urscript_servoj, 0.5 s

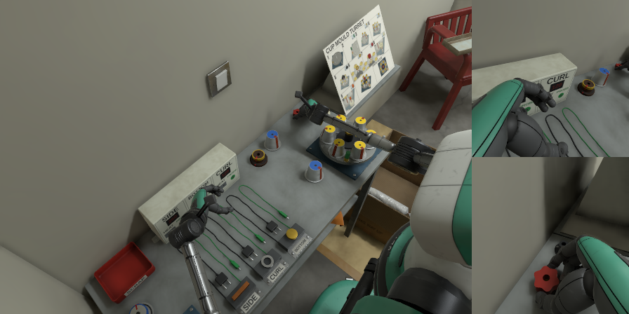R joints 35 33 -16 60 -5 -54 109, 648 -502 18, 61 5 -79, 8 -100 0, 19, tips 15 22 124, 16 69 126, 6 44 69, -10 40 62, -21 40 56. L joints 49 38 -42 86 88 -57 17, 555 71 163, -25 -66 -71, -94 35 0, 54, tips 15 -12 125, 24 -81 126, 7 -81 125, -10 -40 66, -22 -39 59. Torso joints 322. Base. Camera 145 384 1000, 45 -43 -78, -77 -63 -10
servoj([0.6116, 0.5675, -0.2870, 1.0457, -0.0788, -0.9352, 1.9057]) # right
rq_move(203) # right
set_thumb([0.015, 0.022, 0.124]) # right
set_index([0.016, 0.069, 0.126]) # right
set_middle([0.006, 0.044, 0.069]) # right
set_ring([-0.010, 0.040, 0.062]) # right
set_little([-0.021, 0.040, 0.056]) # right
servoj([0.8485, 0.6569, -0.7270, 1.4956, 1.5389, -0.9913, 0.3020]) # left
rq_move(111) # left
set_thumb([0.015, -0.012, 0.125]) # left
set_index([0.024, -0.081, 0.126]) # left
set_middle([0.007, -0.081, 0.125]) # left
set_ring([-0.010, -0.040, 0.066]) # left
set_little([-0.022, -0.039, 0.059]) # left
set_torso([0.322])
set_base([0.000, 0.000, 0.0000])

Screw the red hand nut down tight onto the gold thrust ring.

servoj([0.3972, 0.7472, -0.1976, 1.4639, 0.1021, -1.0929, 1.8396]) # right
rq_move(243) # right
set_thumb([0.017, 0.044, 0.119]) # right
set_index([0.018, 0.049, 0.119]) # right
set_middle([0.006, 0.044, 0.065]) # right
set_ring([-0.010, 0.041, 0.057]) # right
set_little([-0.021, 0.041, 0.052]) # right
servoj([0.8460, 0.6558, -0.7276, 1.4925, 1.5395, -0.9896, 0.2982]) # left
set_thumb([0.015, -0.011, 0.125]) # left
set_little([-0.021, -0.040, 0.058]) # left
set_torso([0.323])
set_base([0.000, 0.000, 0.0001])
